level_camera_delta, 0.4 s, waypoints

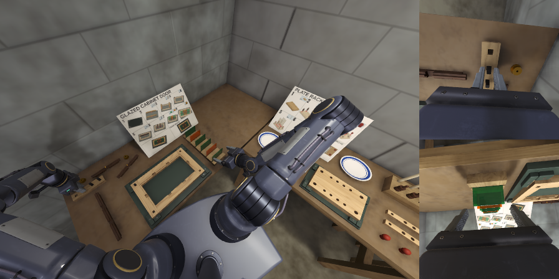R 71 683 392, -58 57 58, -71 0 -71, 98. L -670 745 218, 0 100 1, -71 0 71, 20. Base. Camera 768, 0 81 58, 100 0 0

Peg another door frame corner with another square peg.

R500500500 L501500500500500500480
